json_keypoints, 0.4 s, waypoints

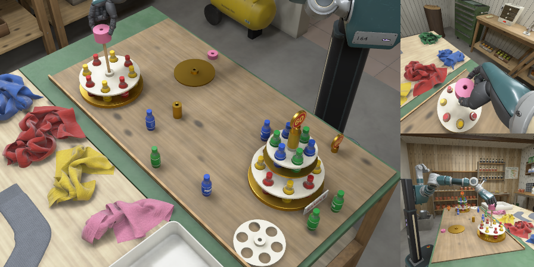R 175 -875 261, 43 -11 -89, -28 -96 -1, 31, tips 13 14 124, 15 76 126, 6 45 63, -10 43 56, -22 42 51. Base. Camera 1447 -408 1193, -67 -8 -74, -11 99 0
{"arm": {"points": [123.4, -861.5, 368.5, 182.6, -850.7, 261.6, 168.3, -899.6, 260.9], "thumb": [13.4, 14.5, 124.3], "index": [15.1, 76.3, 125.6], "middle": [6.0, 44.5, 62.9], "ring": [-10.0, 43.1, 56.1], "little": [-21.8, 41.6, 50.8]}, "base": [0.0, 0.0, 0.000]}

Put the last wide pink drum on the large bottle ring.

{"arm": {"points": [124.1, -861.2, 291.9, 181.2, -857.3, 184.8, 171.0, -892.4, 184.3], "thumb": [14.5, 30.2, 122.3], "index": [16.4, 60.6, 122.4], "middle": [6.0, 44.5, 62.8], "ring": [-10.2, 42.9, 55.9], "little": [-21.4, 41.6, 50.7]}}
